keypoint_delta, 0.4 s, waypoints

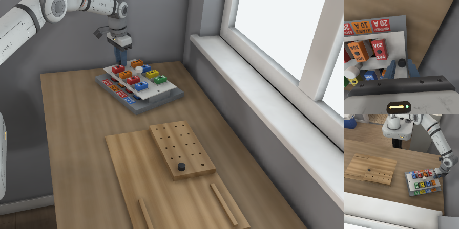R -158 705 1375, 7 100 5, -64 1 77, 33. Camera 776, 4 57 82, 100 -7 0

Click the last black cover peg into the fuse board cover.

R502461495
